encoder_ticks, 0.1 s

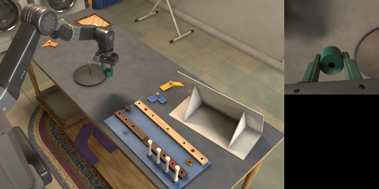R joints 70 64 54 0 62 -6, 227 -646 140, 0 -1 -100, 90 44 0, 39. Torso joints 541. Camera -813 -10 1128, 56 -46 -69, -64 -77 0
2842,2775,2659,2044,2754,1982,39,541

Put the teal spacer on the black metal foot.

2794,2798,2599,2050,2794,2010,29,541
